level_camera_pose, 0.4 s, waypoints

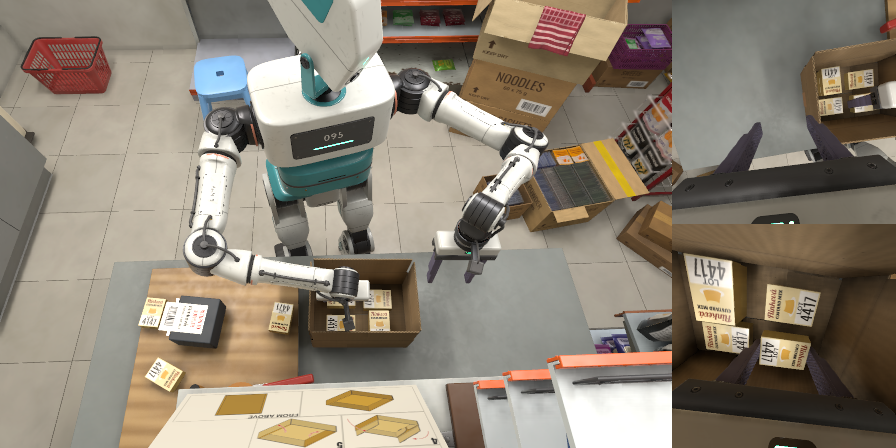R 27 1073 325, 0 98 18, -100 0 0, 79. L 285 894 323, 0 99 -14, -100 0 0, 80. Base. Camera 1124, 1 89 46, 100 -1 0
R507768331500598518400500500079 L571723331500599486400500500080 B500500500

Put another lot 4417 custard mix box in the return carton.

R507774331500598517400500500077
